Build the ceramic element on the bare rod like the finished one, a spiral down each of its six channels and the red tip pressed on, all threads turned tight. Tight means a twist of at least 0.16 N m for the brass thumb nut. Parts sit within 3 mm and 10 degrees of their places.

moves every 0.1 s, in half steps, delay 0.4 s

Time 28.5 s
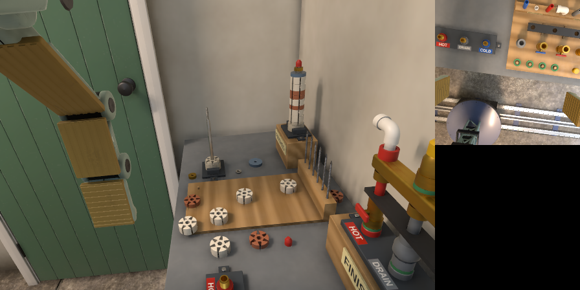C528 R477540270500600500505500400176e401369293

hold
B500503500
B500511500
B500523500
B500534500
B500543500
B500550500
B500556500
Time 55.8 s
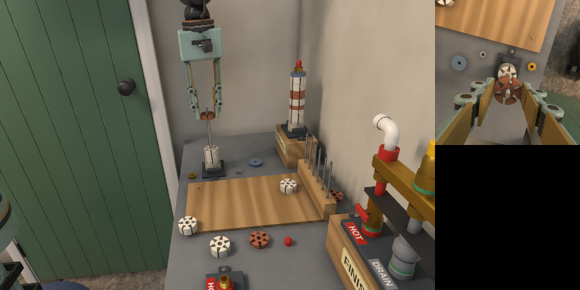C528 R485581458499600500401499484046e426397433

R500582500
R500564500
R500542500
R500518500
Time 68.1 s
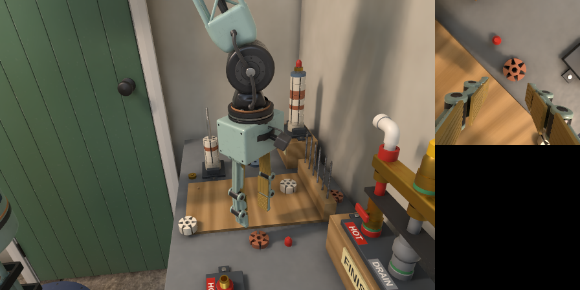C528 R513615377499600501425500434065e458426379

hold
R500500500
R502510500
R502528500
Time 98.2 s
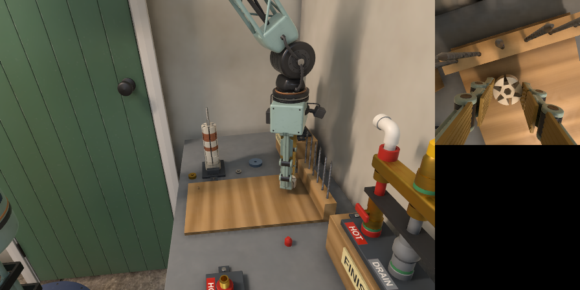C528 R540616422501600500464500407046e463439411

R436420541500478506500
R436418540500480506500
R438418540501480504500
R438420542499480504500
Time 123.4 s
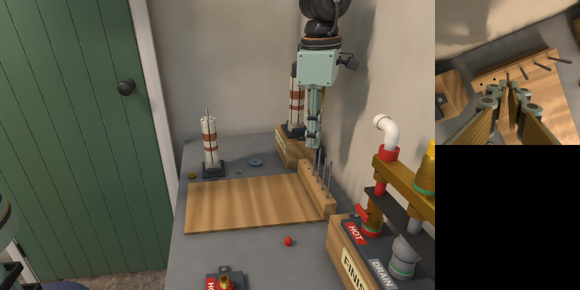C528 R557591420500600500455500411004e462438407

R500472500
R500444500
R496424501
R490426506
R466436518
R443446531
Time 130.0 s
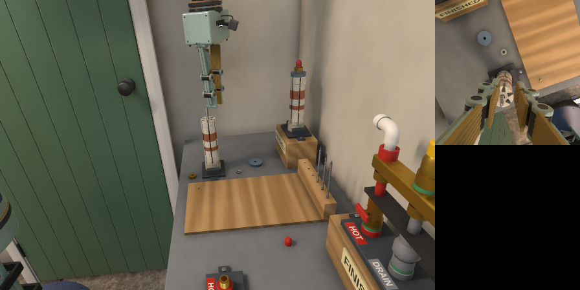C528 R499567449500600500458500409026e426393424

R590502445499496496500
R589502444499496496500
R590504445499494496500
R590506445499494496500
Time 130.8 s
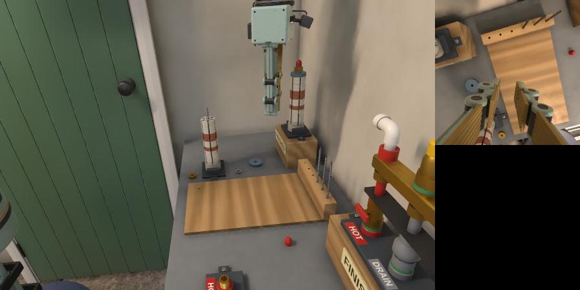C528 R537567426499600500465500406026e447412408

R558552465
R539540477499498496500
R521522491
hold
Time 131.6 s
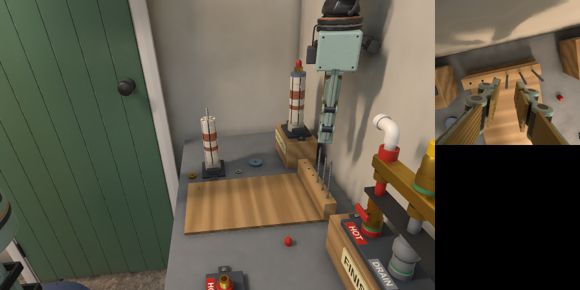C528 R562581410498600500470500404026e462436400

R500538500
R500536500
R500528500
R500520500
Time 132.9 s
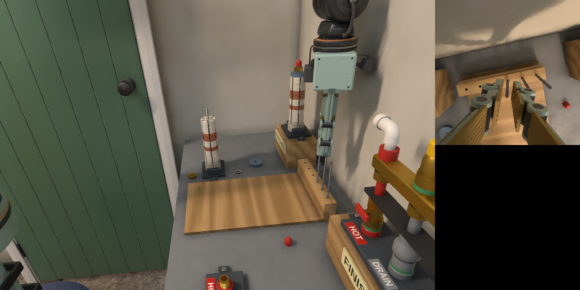C528 R562591410500600500470500404016e464441401

hold
hold
R500474500
R500448502
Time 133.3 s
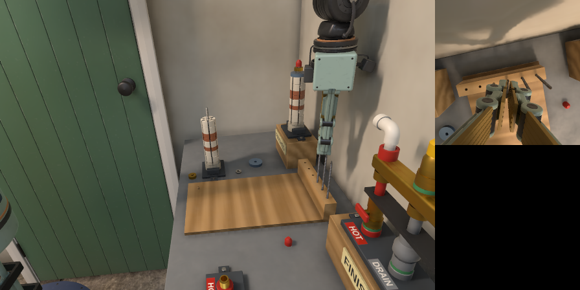C528 R562591410500600500470500404004e464441401

R498428501
R493430504
R475442516500502502500
R453454529500504502500
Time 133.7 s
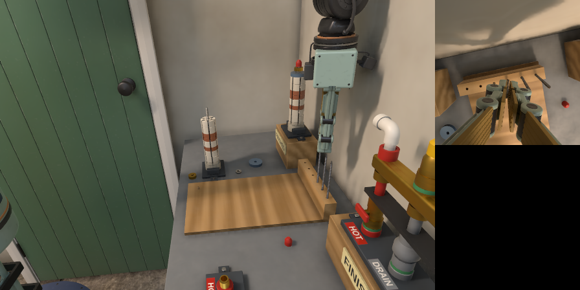C528 R562585410500600500470500404004e463437400

R438460540500504502500
R426456547500504502500
R421454550499504504500
R421454550501506504500
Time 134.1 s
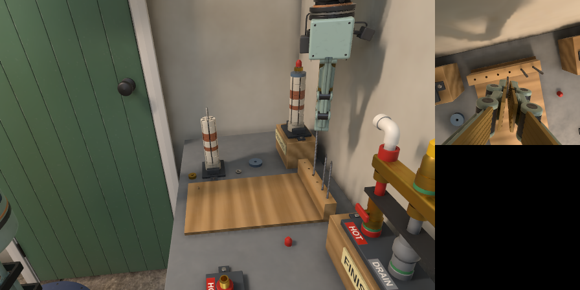C528 R557573414501600500469501405004e456425402

R424456549500506506500
R424454549500506506500
R424456549501506504500
R422454548501504504500
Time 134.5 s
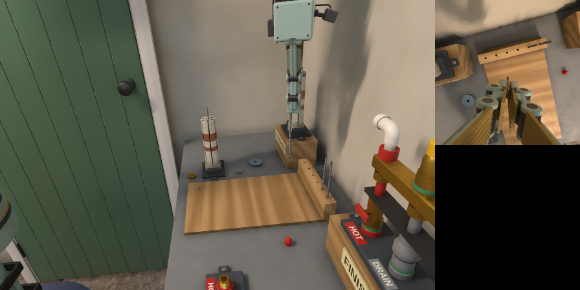C528 R540563424502600500465501406004e444408408

R424454549501504504500
R423456551500506506500
R421460550500506506500
R421466552501504504500
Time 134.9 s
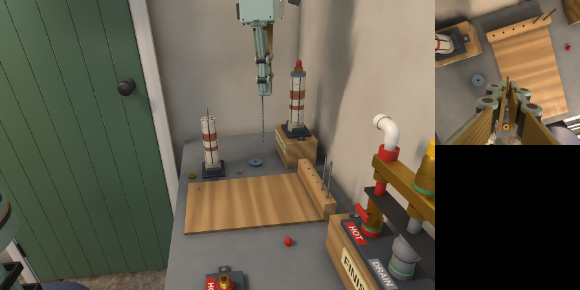C528 R523553435502600500461501408004e431395413

R419474552501506504500
R421480552501506504500
R435488543501504504500
R453496531
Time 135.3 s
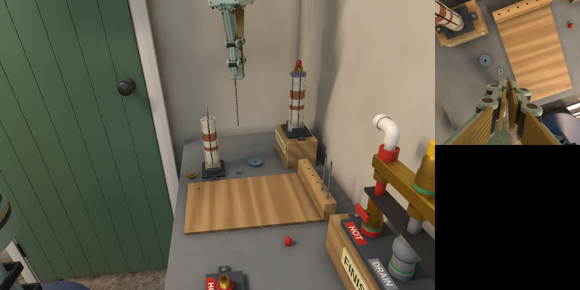C528 R505544446502600500458501409004e418384418

R478500515
R495502505
hold
hold
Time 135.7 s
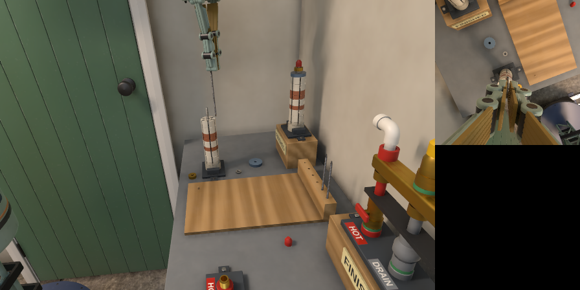C528 R491541455501600500455500411004e408378423

R500510500500502498500
R500520498502502499500
R500526500502500499500
R500528500
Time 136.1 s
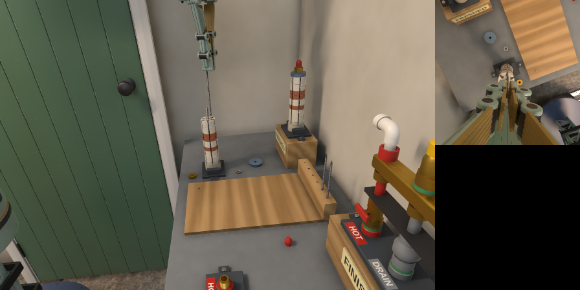C528 R490541456500600500455500411004e408378423

R500542500
R500556498
R500564500
R500564500
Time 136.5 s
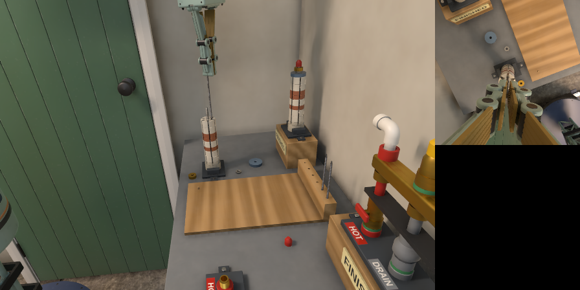C528 R490546456500600501454501411004e411380423

R500566500
R500566500
R500566500
R500562500
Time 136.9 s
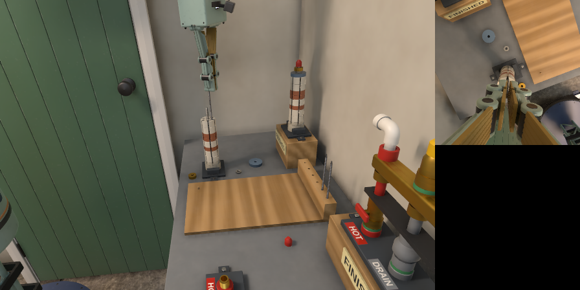C528 R490560456500600501454501411004e418386426

R500552500
R500536500
R500518500
R500504500500500500510
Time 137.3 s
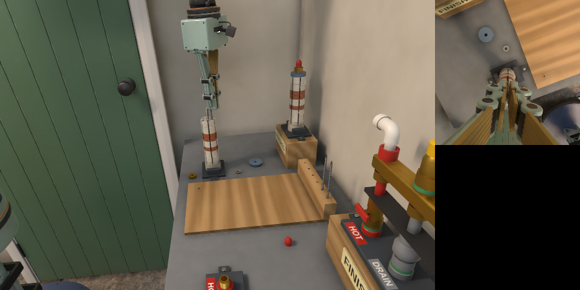C528 R490576456500600501454501411004e426395429

hold
hold
hold
hold
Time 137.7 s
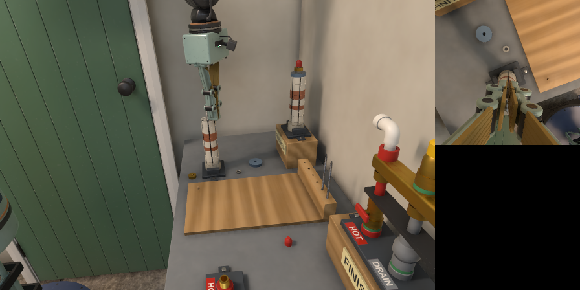C528 R490579456500600501454501411004e428397430

hold
hold
hold
R505484495500496500500
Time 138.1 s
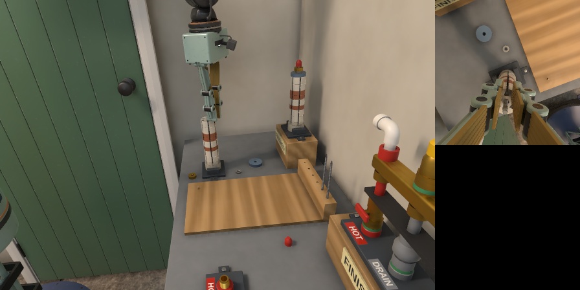C528 R490579456500600501454501411016e428397430

R513468489500488500510
R536476474500470500500
R558498459500452500500
R569510449500442500500
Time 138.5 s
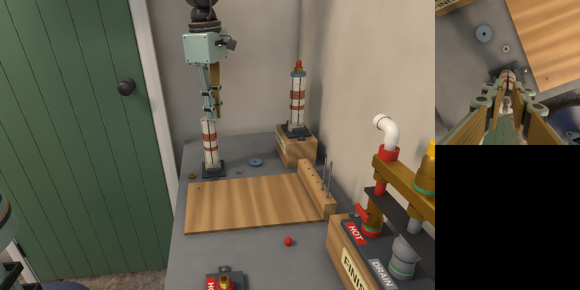C528 R491578455500600501455501411016e428397430

R572508446500438498500
R574508445499436498500
R576512445499438498500
R573508446499438498500
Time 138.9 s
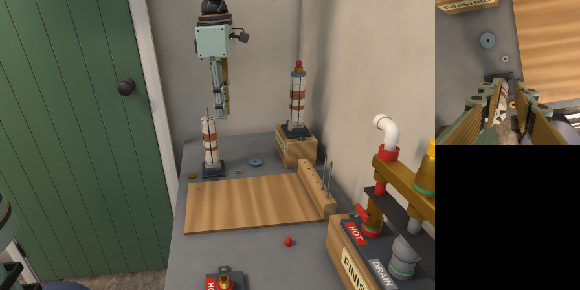C528 R501576447499600501486501401026e432399423

R572508446499438496500
R573510446499438496500
R573508446499438496500
R573508446499438496500
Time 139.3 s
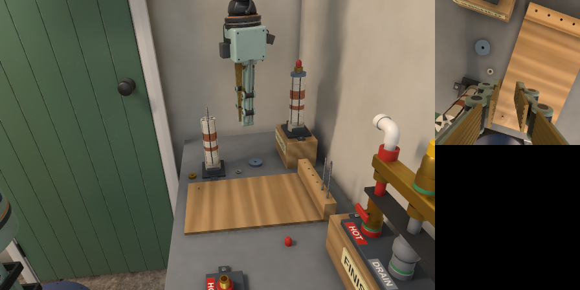C528 R520578434498600501540502408026e441406416

R572510446499438496500
R573508446499438496500
R573508446499438496500
R573506446499438496500
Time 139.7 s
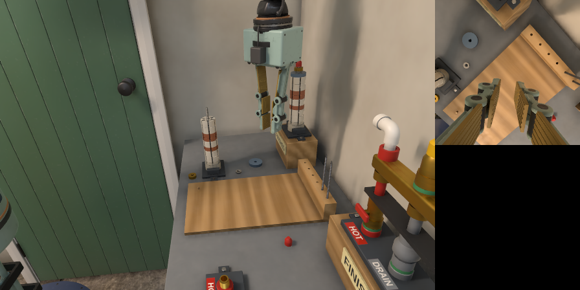C528 R534579423499600501574502433026e449415408

R572504446497440495500
R561504456497448495500
R546502466499462496500
R525502482499480496500
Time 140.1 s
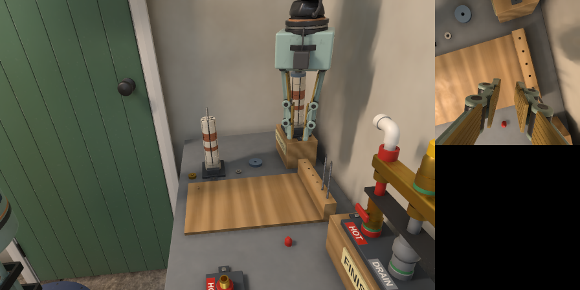C528 R550580411498600501597502475026e457426401

hold
R500500502499500498500
hold
hold
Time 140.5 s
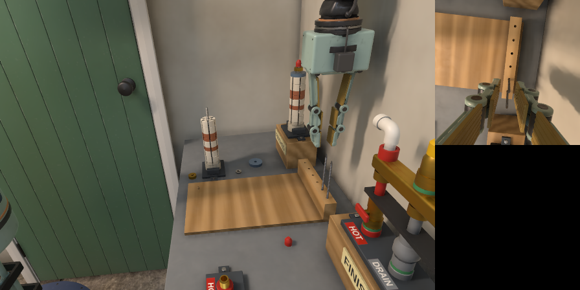C528 R560581404499600501600501505026e461433396

R500514498500500500490
R501530496
R501540496
R500534500
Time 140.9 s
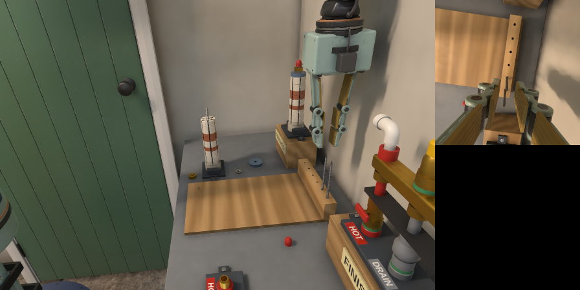C528 R560581404500600500600500505026e461433397

R500528500
R500522500
R500510500
hold
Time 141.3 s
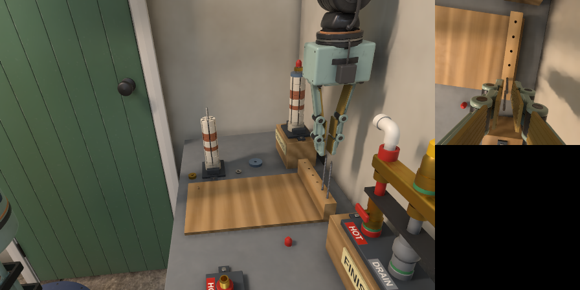C528 R560588403499600500600501505016e463437396

hold
R500500500500500498484
hold
hold
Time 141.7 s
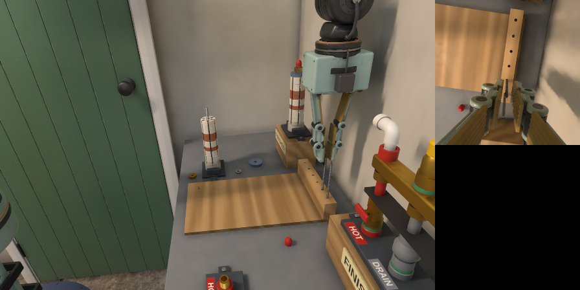C528 R560591403499600500600501505016e464439396

hold
hold
hold
hold
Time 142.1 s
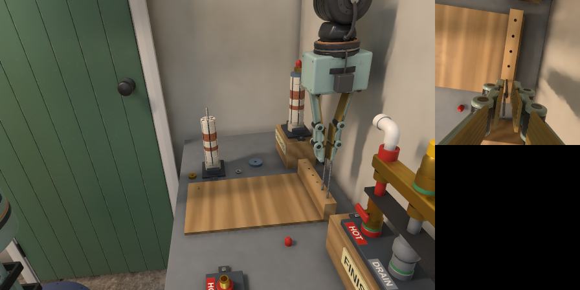C528 R560591403500600500600500505005e464438396

hold
R500474500
R500446500
R498426501
R493430504
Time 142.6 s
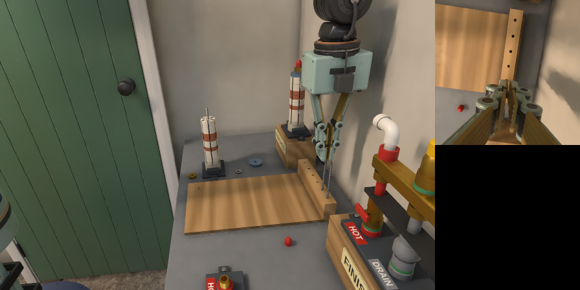C528 R560591403500600500600500505004e464438396

R476444521
R459460541
R442466557
R434462564
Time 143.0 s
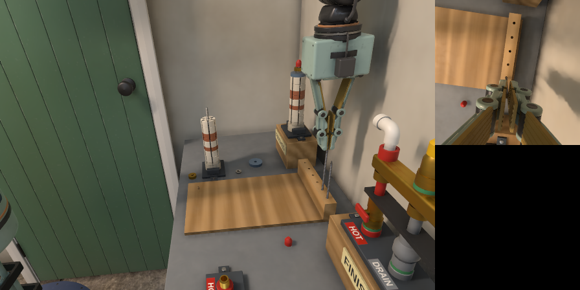C528 R560579403501600501600499505004e459430396

R431460567
R431462567
R431460567
R429460567
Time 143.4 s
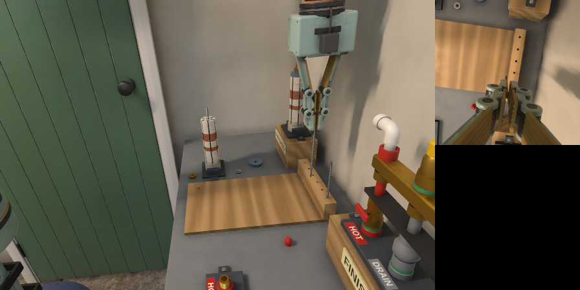C528 R550570413502600500600498505004e450416403

R429460569
R431460567
R431460567
R431462567
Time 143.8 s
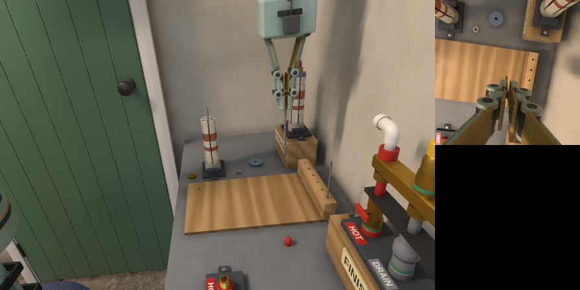C528 R535561428502600500600498505004e439403411

R431462567
R431462567
R429462567
R426464564
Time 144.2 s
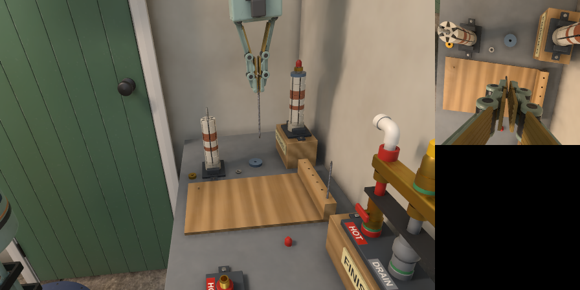C528 R519552443502600500600498505004e427393419

R420472554
R415482540
R426492522
R443500506
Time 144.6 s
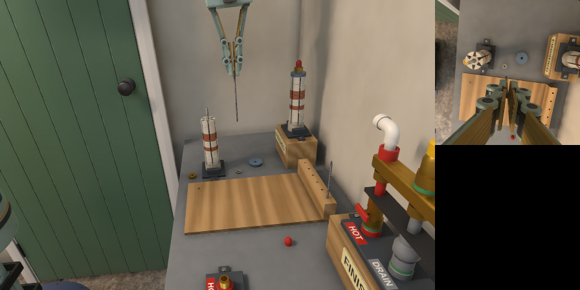C528 R504544457502600500600498505004e415384425

R471504501
R492502500
hold
R502500499
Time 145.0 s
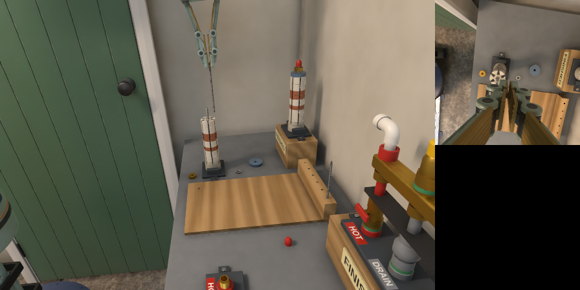C528 R487541465502600500600498505004e405377427

hold
hold
R500510500499500498500
R500520500
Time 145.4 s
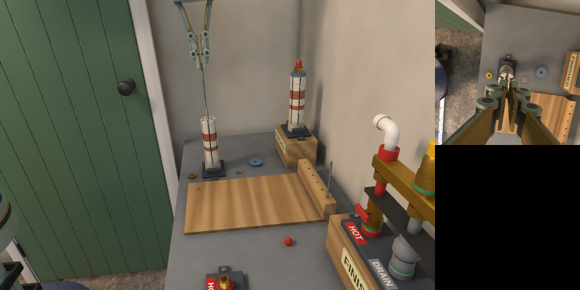C528 R484541465500600500600500505004e405377427

R500526502499500498500
R500530500
R500542500
R500556500
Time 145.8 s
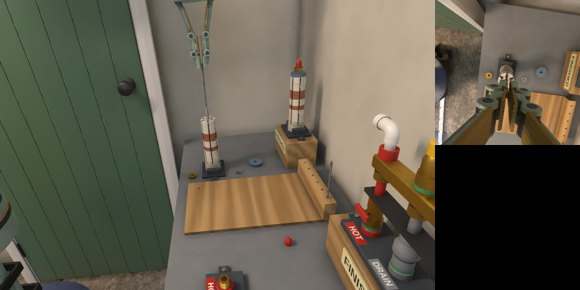C528 R484542464501600500600499505004e406378428

R500562500
R500566500
R500566500
R500566500
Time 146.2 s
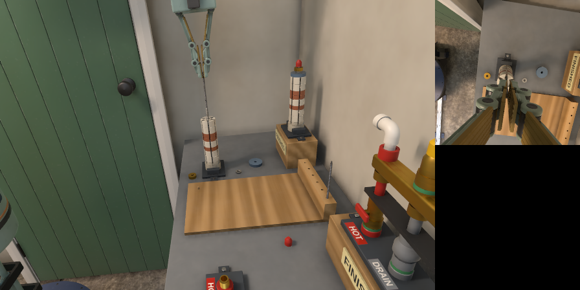C528 R484551465501600499600499505004e410382431

R500564498
R500564498
R500552500
R500536500
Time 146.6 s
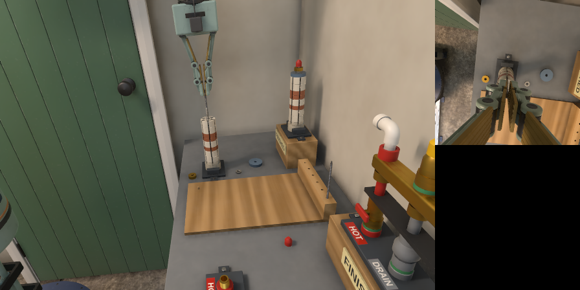C528 R484565465501600499600499505004e418389434

R498518500
R500506500500500500510
hold
hold
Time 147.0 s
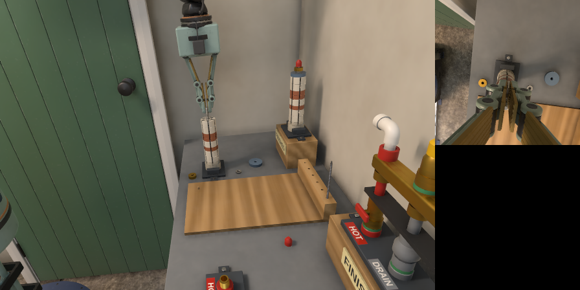C528 R485578464501600499600499505004e424396437

hold
hold
hold
hold
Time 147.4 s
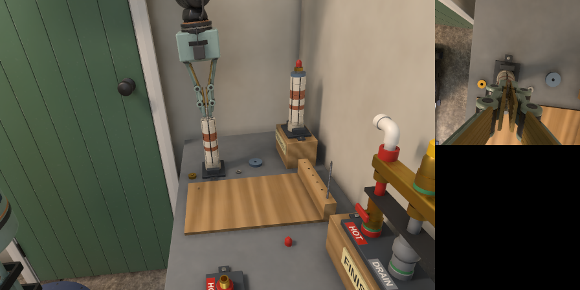C528 R484580464501600499600499505013e424397437

hold
hold
R500474500
R502448499500500500510
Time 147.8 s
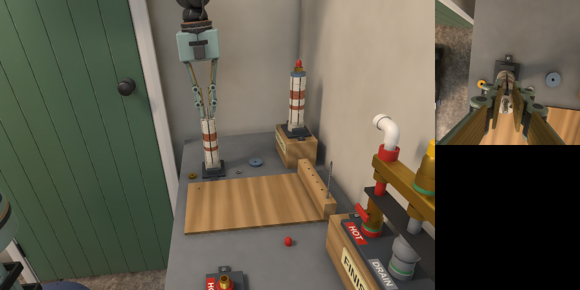C528 R485580464501600499600499505016e424397437

R508440492
R521454481
R544470456
R564480436
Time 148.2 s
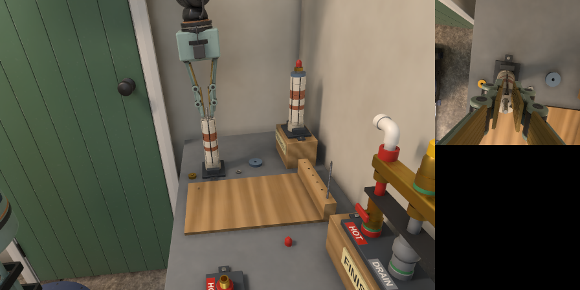C528 R485574464502600499600498505016e421393436

R576490427
R576492427
R576492427
R576494427
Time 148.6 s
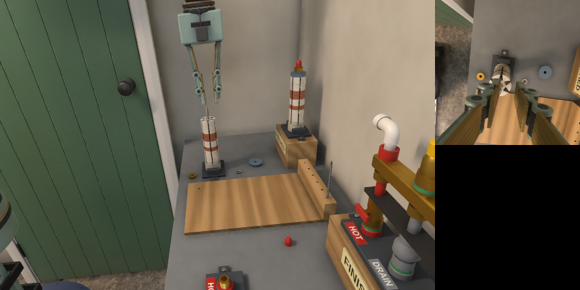C528 R494566456501600500600499505026e422391428

R576492427
R576492427
R576492427499500498500
R576494427
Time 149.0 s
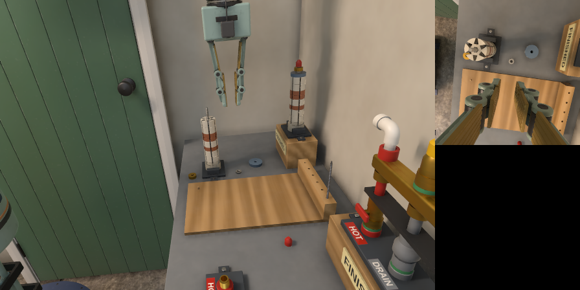C528 R509564441500600500600500505026e430395417

R576494427
R576494427
R576498427499500498500
R576506429
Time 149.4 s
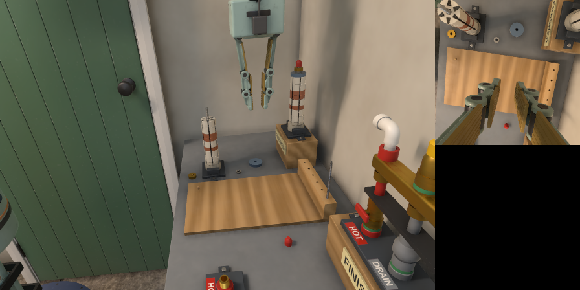C528 R528562423499600500600500505026e439402407

R571526431
R568544437
R559566445
R549576453
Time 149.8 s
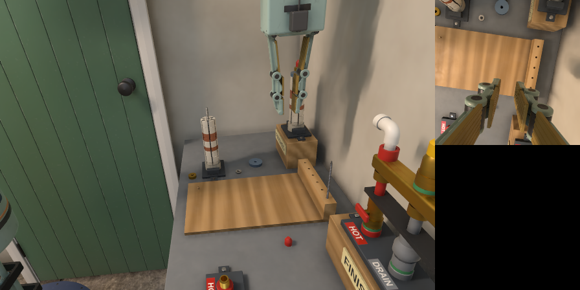C528 R542561409499600501600501505026e447411398

R537570466
R526552478
R513526489
hold
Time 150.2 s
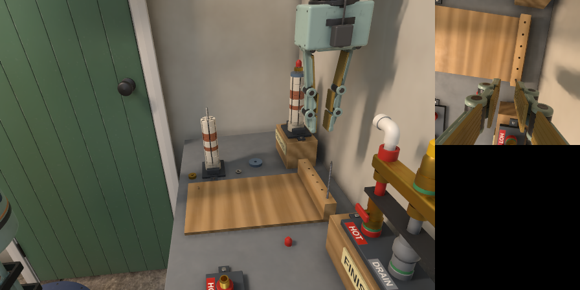C528 R556572395498600501600502505026e458427391

hold
hold
R498518501500500500490
R498532501
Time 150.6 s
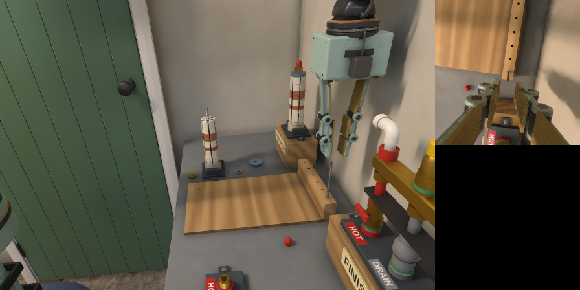C528 R561581391499600500600501505026e462433389

R500540500
R500534500
R500526500
R500520500
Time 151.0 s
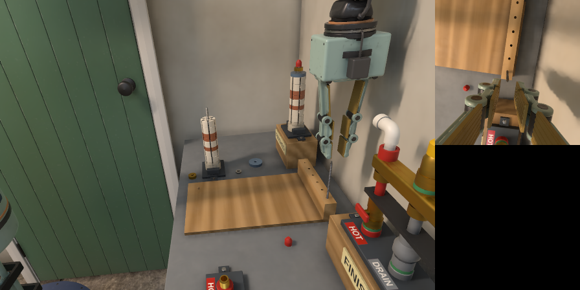C528 R561584391500600500600500505022e462435389

R500510500
hold
R500500500
R500500500500500500484
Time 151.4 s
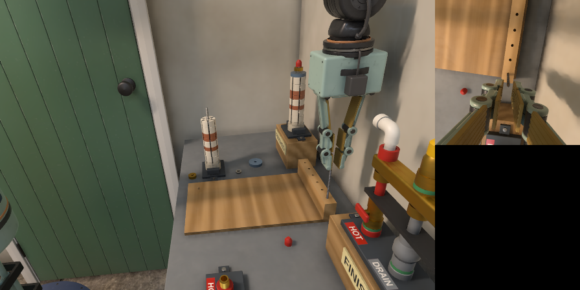C528 R561591391500600500600500505016e464438389

hold
hold
hold
hold
hold
